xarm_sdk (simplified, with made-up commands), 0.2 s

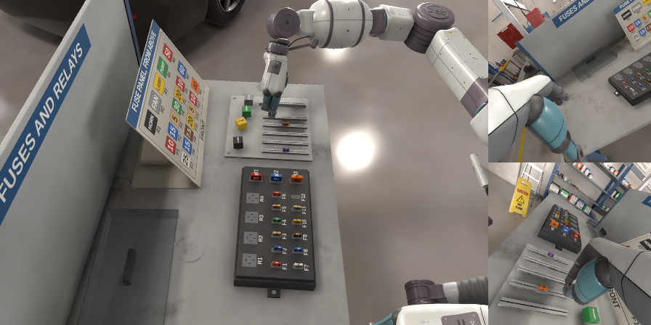R 675 -479 64, 3 9 -100, 26 96 10, 0, tips 21 47 153, 25 68 154, 9 55 79. L 501 247 288, 0 0 -100, -100 0 0, 119, tips 22 14 152, 30 -130 154, 6 -130 154. Camera 740 411 905, 1 -63 -77, -100 -4 1
right.set_servo_cartesian([675.2, -479.1, 64.0, 174.3, 0.1, 164.7])
right.set_gripper_position(0)
right.move_thumb(21.1, 47.3, 152.7)
right.move_index(24.7, 67.8, 154.4)
right.move_middle(8.8, 55.2, 79.1)
left.set_servo_cartesian([501.4, 247.2, 287.9, 180.0, 0.0, -90.0])
left.set_gripper_position(850)
left.move_thumb(21.5, 13.6, 151.9)
left.move_index(29.9, -129.6, 153.6)
left.move_middle(5.8, -130.1, 154.5)

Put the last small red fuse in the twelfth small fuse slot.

right.set_servo_cartesian([670.6, -456.2, 98.0, 174.4, 0.1, 164.8])
right.move_thumb(22.1, 54.3, 150.7)
right.move_index(25.5, 60.2, 151.6)
right.move_middle(8.8, 55.2, 78.9)
left.set_servo_cartesian([501.2, 247.5, 287.9, 180.0, 0.0, -90.0])
